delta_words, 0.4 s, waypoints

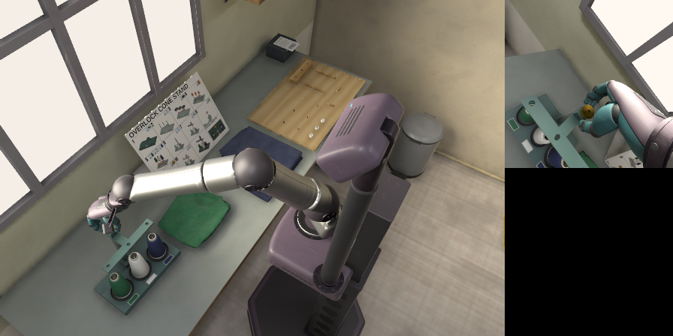R -425 1101 614, 4 100 -1, -98 4 18, 35, tips 15 22 125, 23 72 125, 6 72 126, -10 40 63, -21 39 57. Base. Camera 1363, 1 79 61, 100 -1 0

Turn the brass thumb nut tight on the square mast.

R up 3 tipnear 1 ccw 53 tipleft 1 close 1t500500500i500500500m500499500r500500502l500500503 B500500500
